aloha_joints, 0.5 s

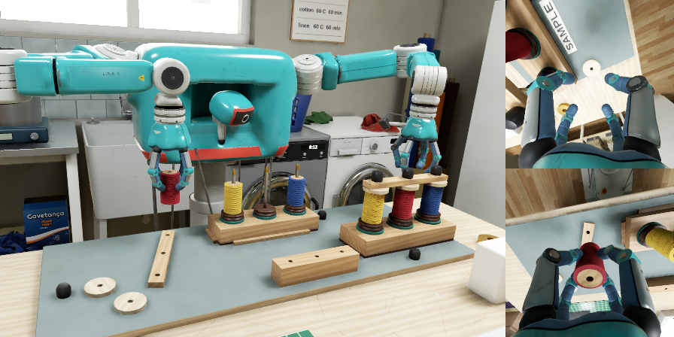R joints 74 59 -65 131 91 -92 51, 330 -191 149, 0 -1 -100, 81 59 -1, 33, tips 0 -22 122, 23 0 123, 0 24 122, -24 0 122. L joints 66 92 -67 117 -82 82 -120, 380 410 155, -1 -1 -100, -94 -35 1, 60, tips 0 37 123, 37 0 123, 0 -36 123, -37 0 123. Torso joints 485. Base. Camera 1123 -358 422, -88 39 -28, 39 92 5
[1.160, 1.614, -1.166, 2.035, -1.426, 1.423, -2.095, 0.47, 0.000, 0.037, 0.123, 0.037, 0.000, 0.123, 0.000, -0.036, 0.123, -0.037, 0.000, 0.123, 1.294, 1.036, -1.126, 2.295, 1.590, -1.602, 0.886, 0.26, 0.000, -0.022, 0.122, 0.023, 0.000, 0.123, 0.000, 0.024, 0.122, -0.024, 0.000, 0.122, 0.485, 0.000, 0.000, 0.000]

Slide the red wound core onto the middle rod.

[1.160, 1.614, -1.166, 2.035, -1.425, 1.423, -2.096, 0.47, 0.000, 0.036, 0.124, 0.036, 0.000, 0.123, 0.000, -0.037, 0.123, -0.037, 0.000, 0.123, 1.535, 0.747, -1.078, 2.081, 1.748, -1.707, 1.031, 0.14, 0.000, -0.007, 0.115, 0.001, 0.000, 0.112, 0.000, 0.003, 0.112, -0.003, 0.000, 0.112, 0.485, 0.000, 0.000, 0.000]
